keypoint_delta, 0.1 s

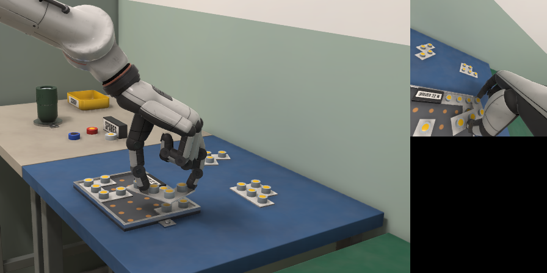R -52 378 965, 1 100 1, 99 -1 16, 43, tips 22 22 177, 22 109 178, 9 64 92, -15 60 82, -31 59 74. Base. Camera 449, 1 29 96, 100 -4 0

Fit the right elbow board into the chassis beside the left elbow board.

R478501495511500509482502491t500507499i501494499m500500500r500500500l501500500 B500500500
